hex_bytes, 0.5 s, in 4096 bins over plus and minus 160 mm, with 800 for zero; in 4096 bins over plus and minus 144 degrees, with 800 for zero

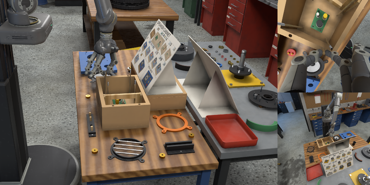R -139 737 1610, -1 99 -11, -82 -7 -57, 4, tips 0 -15 175, 30 103 173, 0 13 178, -30 95 177. Base. Camera 1694, 2 47 88, 100 -5 0

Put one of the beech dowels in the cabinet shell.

8027FC811800800800FFF800800800800800800800800800800800800800800800
